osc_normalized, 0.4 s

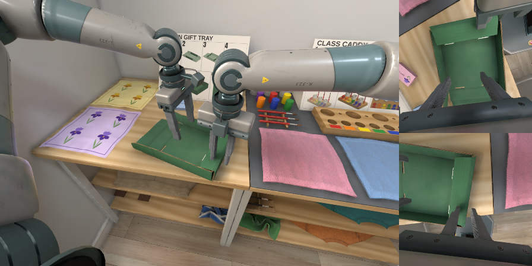R 457 83 59, 0 0 -100, -11 -99 0, 32. L 533 232 75, 7 -8 -99, -99 11 -8, 85. Base. Head 20 42. Camera 132 30 451, 70 25 -67, 34 -94 0

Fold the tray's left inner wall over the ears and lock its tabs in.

[0.000, 0.000, 0.000, 0.000, 0.000, 0.000, 0.50, -0.363, 0.072, -0.014, 0.094, 0.017, 0.026, 0.25, 0.000, 0.000, 0.000, 0.000, 0.000]
